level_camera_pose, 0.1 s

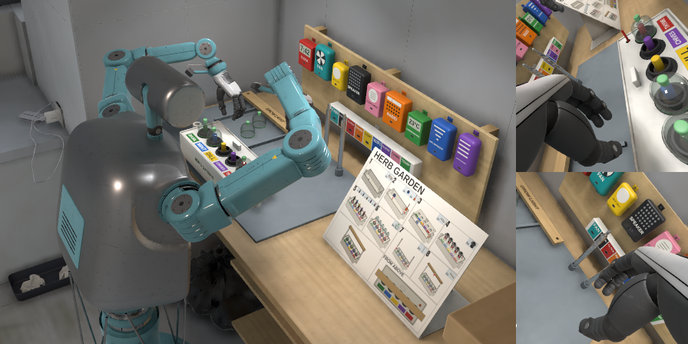R 124 936 1593, 0 100 0, 65 0 76, 45, tips 15 17 125, 23 77 125, 6 77 125. L -81 1042 1854, 0 100 -3, -81 2 58, 31, tips 15 -24 124, 24 -70 125, 7 -70 125. Base. Camera 1193, 1 57 82, 100 -1 0
R531734648500600500565500576045t500500500i500500500m500500500 L480760713500600497419502558031t500500500i500500500m500500500 B500500500

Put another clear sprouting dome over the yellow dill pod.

L486763724500600499423501564031i501499500m500499500
